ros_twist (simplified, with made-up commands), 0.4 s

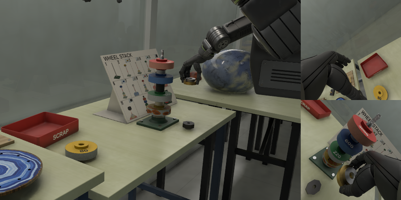R 358 -419 932, -2 -4 -100, 98 -21 -1, 46, tips 13 10 105, 18 69 105, 4 68 105, -10 61 102, -24 64 92. L 566 -52 1225, 0 0 -100, -100 0 0, 81, tips 13 10 103, 18 -89 104, 3 -90 105, -11 -90 102, -24 -88 86. Base. Camera 112 876 1207, 29 -92 -27, -95 -31 5

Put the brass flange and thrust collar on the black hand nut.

right_twist: {linear: {x: -0.024, y: 0.049, z: -0.204}, angular: {x: -0.02, y: 0.00, z: -0.18}}
right_gripper: {position: 0.031}
right_thumb: {thumb_x: 0.000, thumb_y: 0.000, thumb_z: 0.000}
right_index: {index_x: 0.000, index_y: 0.000, index_z: 0.000}
right_middle: {middle_x: 0.000, middle_y: 0.000, middle_z: 0.000}
right_ring: {ring_x: 0.000, ring_y: 0.000, ring_z: 0.000}
right_little: {little_x: 0.000, little_y: 0.000, little_z: 0.000}
left_twist: {linear: {x: 0.000, y: 0.000, z: 0.000}, angular: {x: 0.00, y: 0.00, z: 0.00}}
left_gripper: {position: 0.081}
left_thumb: {thumb_x: 0.000, thumb_y: 0.000, thumb_z: 0.000}
left_index: {index_x: 0.000, index_y: 0.000, index_z: 0.000}
left_middle: {middle_x: 0.000, middle_y: 0.000, middle_z: 0.000}
left_ring: {ring_x: 0.000, ring_y: 0.000, ring_z: 0.000}
left_little: {little_x: 0.000, little_y: 0.000, little_z: 0.000}
cmd_vel: {linear: {x: 0.000, y: 0.000}, angular: {z: 0.000}}
